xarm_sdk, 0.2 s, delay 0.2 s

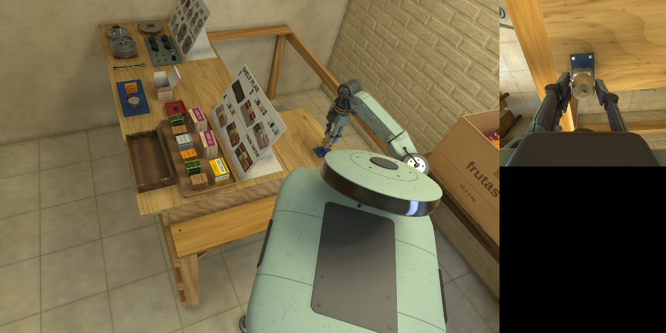R 710 37 104, 0 0 -100, 84 54 0, 43. Base. Camera -363 210 1048, 64 9 -77, 26 -96 10
arm.set_servo_cartesian([710.1, 36.9, 103.9, 179.9, -0.2, 122.7])
arm.set_gripper_position(304)
base.move(0.0, 0.0, 0.0)

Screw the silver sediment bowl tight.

arm.set_servo_cartesian([710.2, 36.7, 103.7, 179.9, -0.2, 173.3])
base.move(0.1, 0.0, 0.0)
